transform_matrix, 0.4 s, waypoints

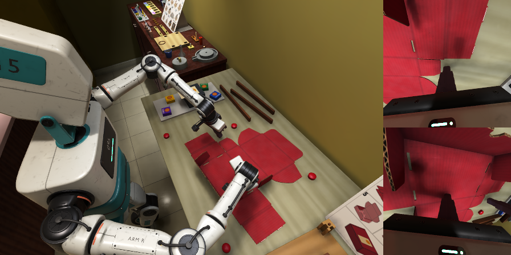R 604 -39 17, 14 46 -87, -28 87 41, 0. L 581 197 26, 27 15 -95, -50 87 -1, 0. Base. Camera 382 -484 874, 6 67 -74, 97 -21 -11
right matrix: -0.950 -0.280 0.140 0.604 -0.186 0.866 0.464 -0.039 -0.251 0.415 -0.875 0.017; gripper: 0.000
left matrix: -0.823 -0.497 0.275 0.581 -0.474 0.868 0.151 0.197 -0.314 -0.006 -0.949 0.026; gripper: 0.000
base: 0.000 0.000 0.000

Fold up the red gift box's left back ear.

right matrix: -0.950 -0.279 0.138 0.604 -0.188 0.869 0.458 -0.039 -0.247 0.409 -0.878 0.005
left matrix: -0.825 -0.497 0.269 0.583 -0.472 0.868 0.156 0.188 -0.311 0.002 -0.950 0.011
